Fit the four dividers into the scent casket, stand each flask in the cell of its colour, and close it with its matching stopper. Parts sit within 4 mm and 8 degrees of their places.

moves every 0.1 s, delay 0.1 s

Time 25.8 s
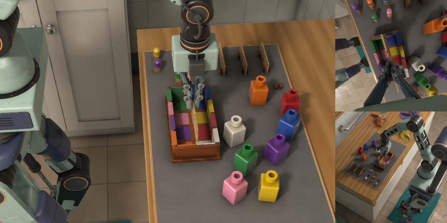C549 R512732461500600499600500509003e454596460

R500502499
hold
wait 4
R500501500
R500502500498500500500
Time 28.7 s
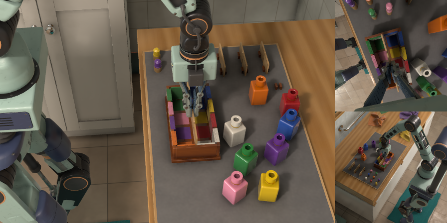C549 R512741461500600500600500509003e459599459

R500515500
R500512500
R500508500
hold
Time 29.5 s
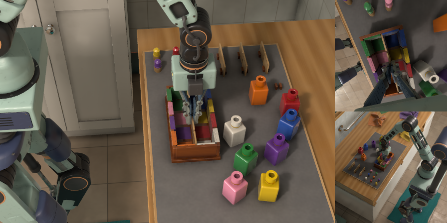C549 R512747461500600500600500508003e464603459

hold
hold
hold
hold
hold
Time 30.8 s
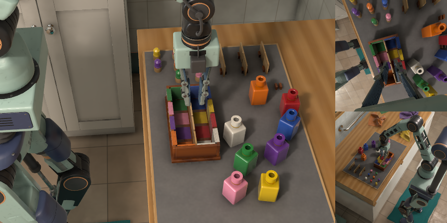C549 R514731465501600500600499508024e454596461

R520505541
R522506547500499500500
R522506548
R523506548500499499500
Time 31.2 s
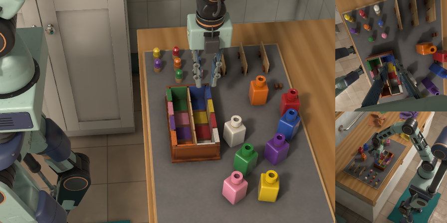C549 R521732479500600500600500509024e461601469

R522507547e518519520
R521506545
R518508538501499500500
R513512528
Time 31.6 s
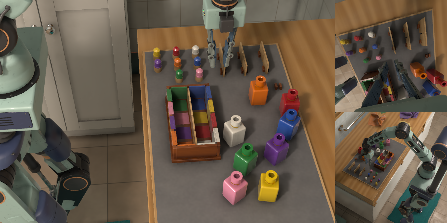C549 R531735500500600499599500510024e468609479

R508513517
R504511508
R501508502
hold
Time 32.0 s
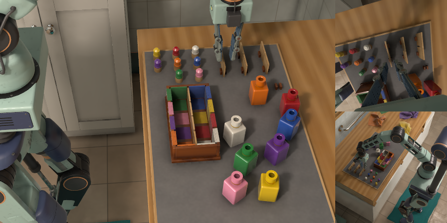C549 R536741511499600500599501511024e473616484

hold
hold
hold
hold
R499506502
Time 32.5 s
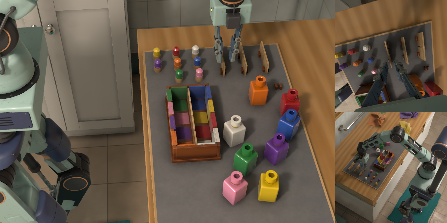C549 R536741511500600500599500511024e473616483

R498513504500502500500
R498517504500503500500
R499515501
R499511500500501500500
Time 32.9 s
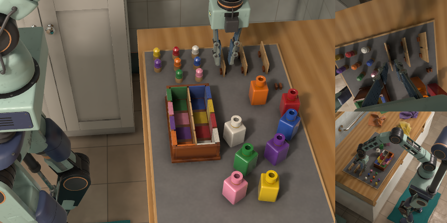C549 R535746512500600500600500509024e474618485

R500508500500501500500
hold
hold
R500500500500500500476
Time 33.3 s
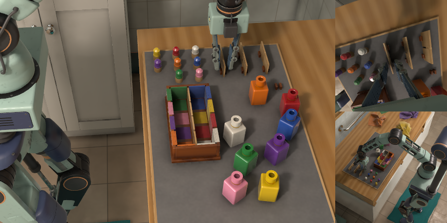C549 R535750512500600500600500508024e476620486

hold
hold
hold
hold
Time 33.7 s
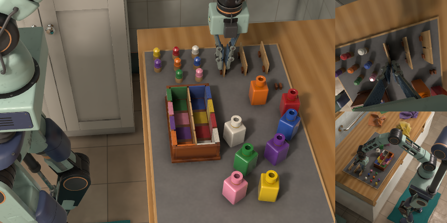C549 R535750512500600500600500507007e476620486

hold
hold
hold
R500488500
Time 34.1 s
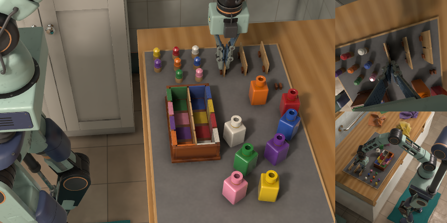C549 R535750512500600500600500508003e476620486

R499476499500499500500
R498471496500493500500
R498473491500485500500
R497477484500481500500
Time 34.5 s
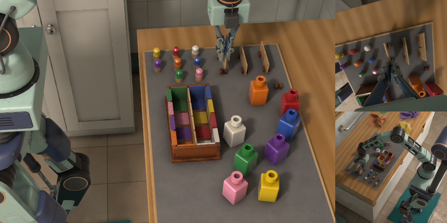C549 R535740511500600500599500515003e472616484

R495482478500481500500
R493488474499481500500
R493493472499482501500
R493496472500481501500
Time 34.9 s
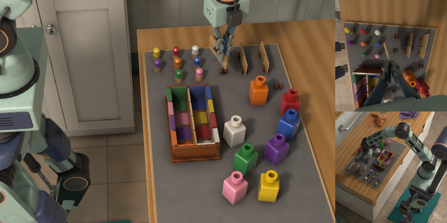C549 R532733501501600500590499543003e468609476

R493497471500481501500
R493497470500481500500
R492497470499481500500e494493477
R493497471499481500500
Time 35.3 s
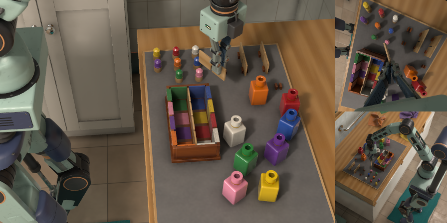C549 R529731488500600500574499568003e466605467

R493498471500481501500
R493498471500481501500
R493497471499481501500
R492497471499481500500
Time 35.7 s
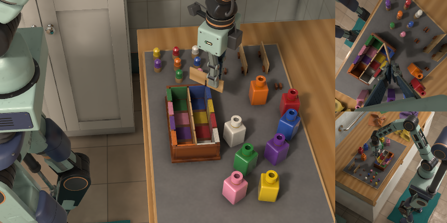C549 R526730477500600500554500584003e463602458

R492498471500481500500
R492498471500481500500
R493498471500481501500
R493499471499482501500
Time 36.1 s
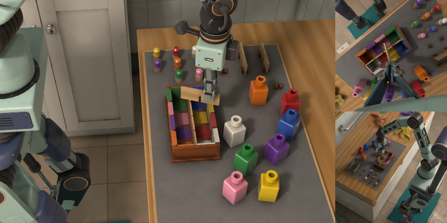C549 R522729463500600500524500597003e459600450

R493502472499482500500
R494506477500483500500
R496508483500487500500
R498510490499492500500
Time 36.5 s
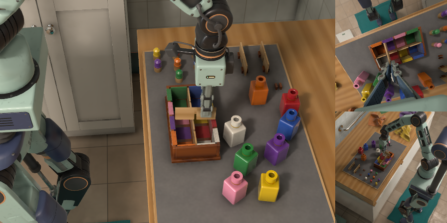C549 R519731452500600500498500600003e457599443

R499510497500496500500
R499507499
hold
R500500500
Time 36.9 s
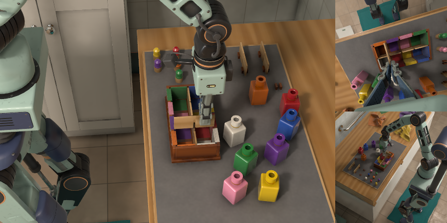C549 R519734450500600500492500600003e458601441

hold
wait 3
R500500500500500499500
R501500501
R501501501500500498500
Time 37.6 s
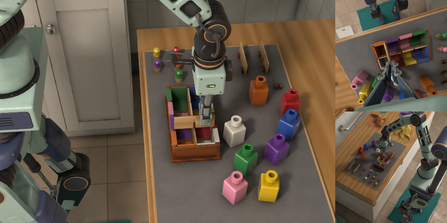C549 R519734450500600500492500600003e458601441

R501502501500500497500
R500502500500500496500
R499502500501500495500
R498502500501500495500
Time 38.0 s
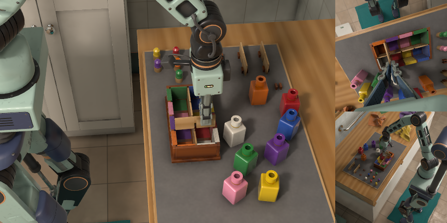C549 R519735450505600500492500600003e457600441

R498502500500500496500
R499502500500500497500
R499503500500500497500
R498502499500500499500
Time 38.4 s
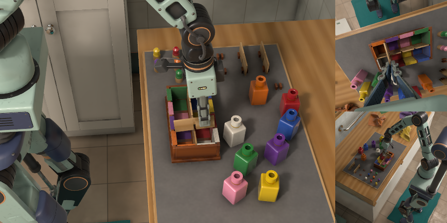C549 R519736450511599501492500600003e455599442

R498502500500500501500
R500503500500500505500
R502505500500500507500
R502505500499500507500
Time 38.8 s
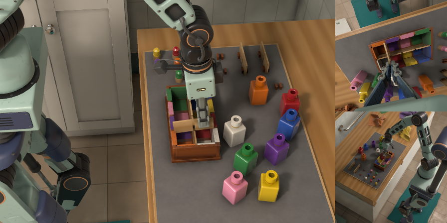C549 R518737450509600501492500600003e456599441

R502504500499500505500
R502504500500500503500
R502504500
hold
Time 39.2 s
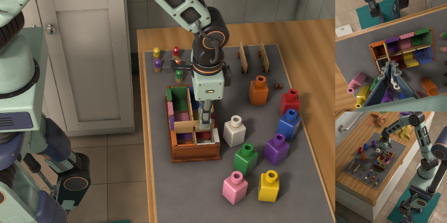C549 R519739450501600500492500600003e461603441

hold
hold
R501500500500500500500
R501504500
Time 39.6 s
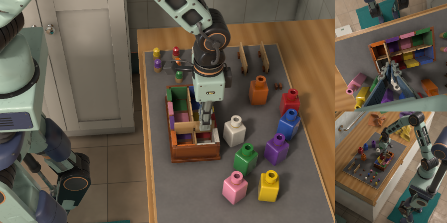C549 R519739450500600500492500600003e461603441

R500510500
R500515500
R500517500
R500515500
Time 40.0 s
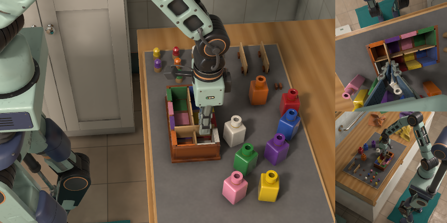C549 R519744450500600500492500600003e464605441

R500510500
R500505500
hold
hold
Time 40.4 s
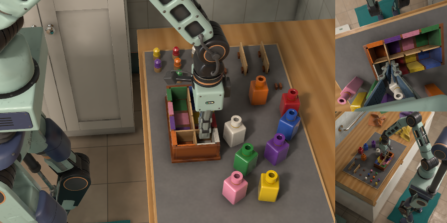C549 R519747450500600500492500600003e466608441

R500503500500500500510
R500503500500500500508
hold
hold
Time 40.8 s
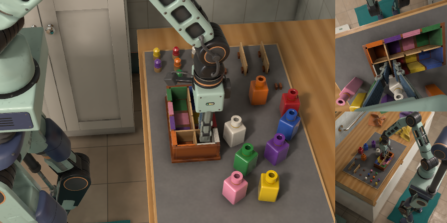C549 R519748450500600500492500600014e466608441

R499494500
R500483500
R500471502500496500500e484487497
R501464504500488500500
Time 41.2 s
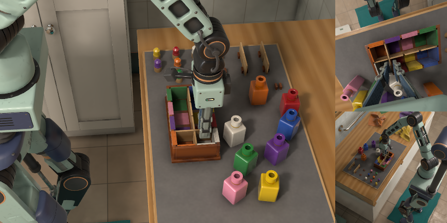C549 R519743450500600500491500600014e464606441

R503463508500483500510
R506465514500481501500
R509474522500481501500
R512488530500481500500
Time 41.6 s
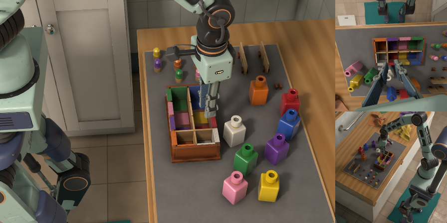C549 R521727455500600500466500594024e456600440

R513499535500481500500
R514506537500481500500
R515509537500481500500
R514510537500481500500
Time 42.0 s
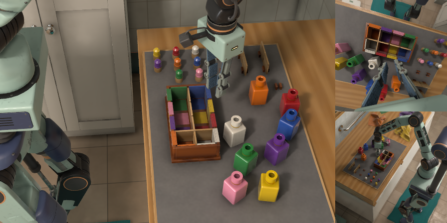C549 R526726468500600500443500582024e461602444

R514510537500481500500
R514510536500481500500
R514510537500481499500
R514509536500482499500e519520511
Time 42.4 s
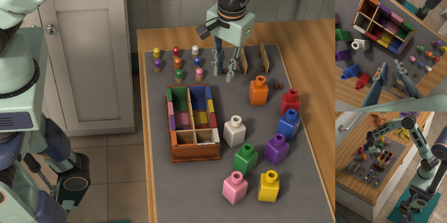C549 R533731485499600500421499562024e471610449

R514509537500481500500
R514510536500481500500
R514510537501481499500
R514509537501481499500
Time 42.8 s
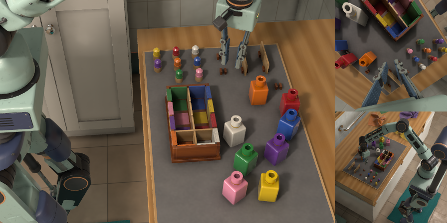C549 R540736503499600500406499533024e479619455

R514509535500481499500
R514509537500481499500
R512508533500483500500
R510507527500487500500
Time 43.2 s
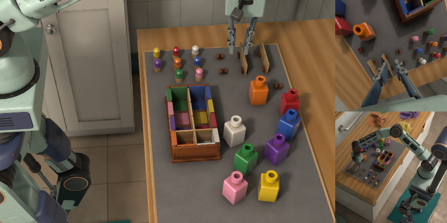C549 R546739518499600500400499505024e486630465

R508506519500490499500
R505503512501493499500
R502501506
hold
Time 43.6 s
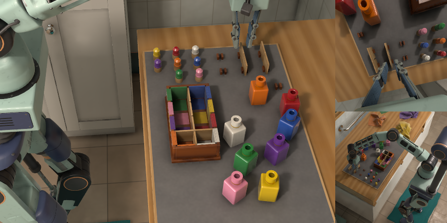C549 R549742526500600500400500491024e489637471

R500500501500500500500
hold
hold
hold
R501506499
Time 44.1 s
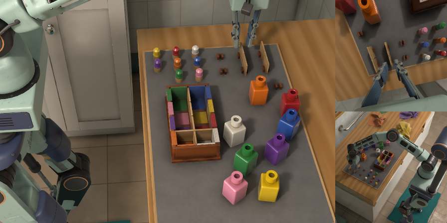C549 R549742526500600500400500491024e489638472

R501513498
R501517498
R500515499
R500511500
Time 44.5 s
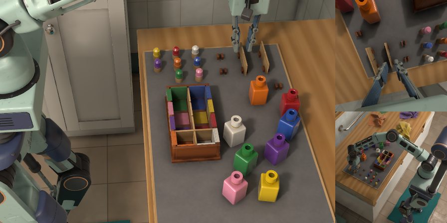C549 R549745526499600500400499491024e490640472

R500506500
R500503500
hold
hold
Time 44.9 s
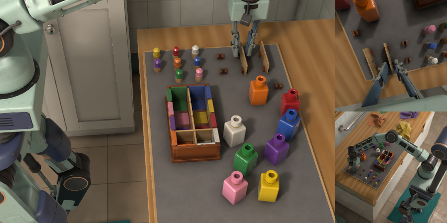C549 R549750526500600500400500491024e491642472

R500500500500501500476
hold
hold
hold
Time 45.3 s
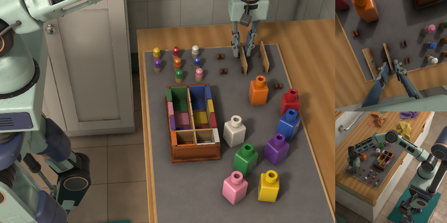C549 R549750526500600500400500492021e491642472

hold
hold
hold
hold
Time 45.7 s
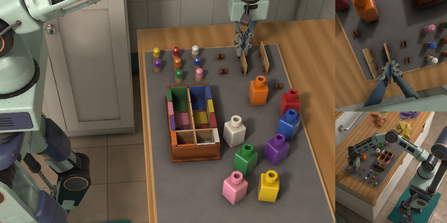C549 R549750526500600500400500492003e491642472

R500488500
R500477499500501500500
R498470495500507500500
R495472490500515500500
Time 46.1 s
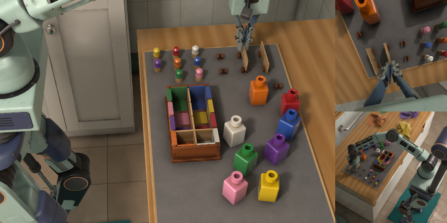C549 R549743525500600500400500494003e490639472

R492476483500518500500e490476485
R489482477500519500500
R487488473500519501500
R486493471500519501500
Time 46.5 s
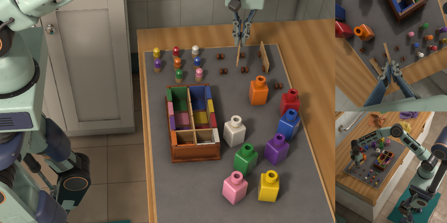C549 R545733517501600500402501522003e485628466

R486496471500519501500
R487497471500519501500
R486498470500519500500
R486498470500519500500
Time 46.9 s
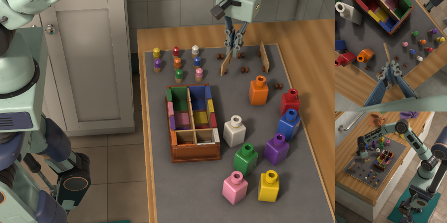C549 R539732504500600500413500549003e479618459

R486497470500519501500
R486497471500519501500
R486498471499519500500
R486498471500519500500
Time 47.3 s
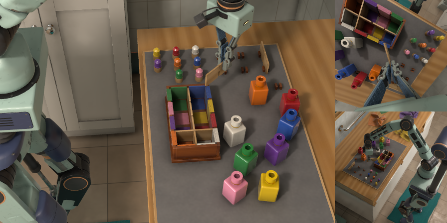C549 R533731493500600501428500570003e472611454

R486497471500519501500
R486497470500519501500
R486497470500519501500e485489489
R486498470500519500500e485490490
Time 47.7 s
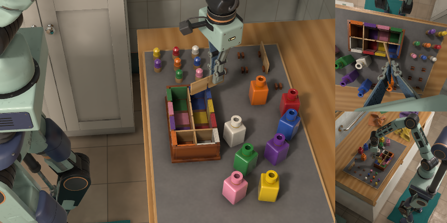C549 R526729478500600500455500589003e465604450

R486500471500519500500e486491493
R486501472499518501500e488492494
R489505476499516501500
R492509482500513500500
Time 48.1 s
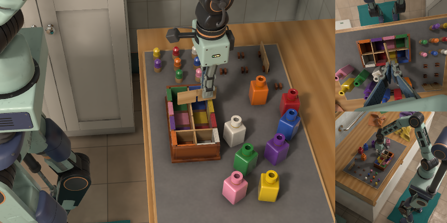C549 R520729466500600500482500598003e459600446

R496511490500508500500
R498510497
R500506500499501500500
R500502500
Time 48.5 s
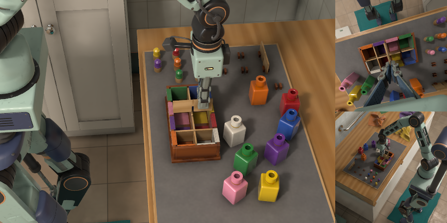C549 R518734462500600500491500600003e459601445

hold
hold
hold
R500500500501500500500
hold
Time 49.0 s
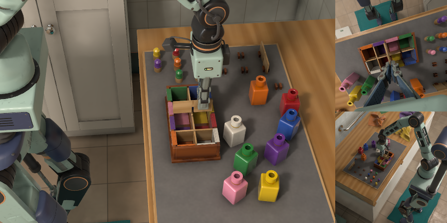C549 R518734462500600499492501600003e459601446

hold
hold
R500501500500500498500
R500502499500500496500
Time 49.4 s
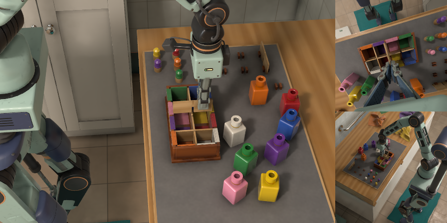C549 R518734462500600500492500600003e459601445

R499502499500500495500
R498502500501500495500
R498502500501500495500
R499502500500500496500
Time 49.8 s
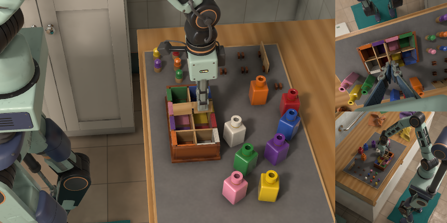C549 R518735462507600501492500600003e457599446

R499502500500500497500
R498502500500500498500
R498502500
R498502500500500501500
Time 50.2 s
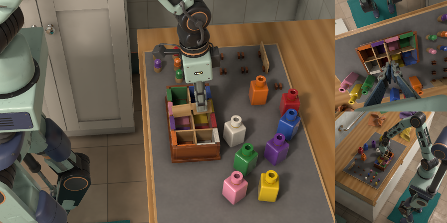C549 R517736462512599501492500600003e455598447

R500503500500500504500
R502505500499500507500
R502505500499500507500
R502505500500500505500
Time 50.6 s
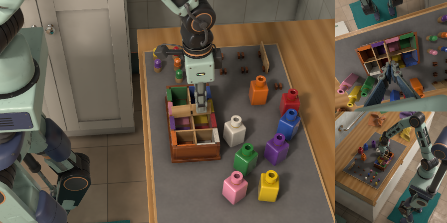C549 R518737462506600501492500600003e458600446

R502504500500500503500
R502504500500500502500
hold
hold
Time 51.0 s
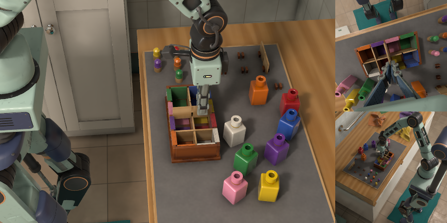C549 R518739462500600500492500600003e462603445

hold
R500506500
R500513500
R500517500
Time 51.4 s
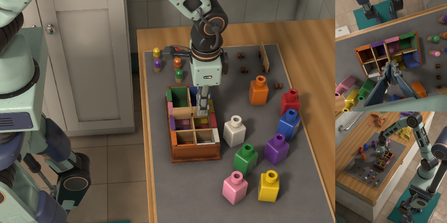C549 R518740462500600500492500600003e463604445

R500517500
R500512500
R501507500
R500503500
